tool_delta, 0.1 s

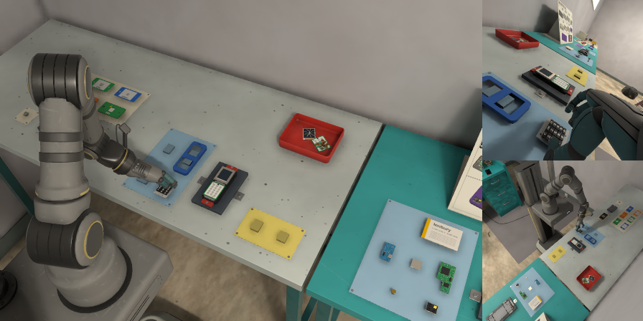R -263 924 708, 17 95 28, 87 -1 -49, 31, tips 13 10 91, 13 69 91, 5 36 62. Base. Camera 962, -5 77 64, 100 7 0

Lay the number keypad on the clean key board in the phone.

R498500504500500500499t499501500i500500500m500500500 B500500500
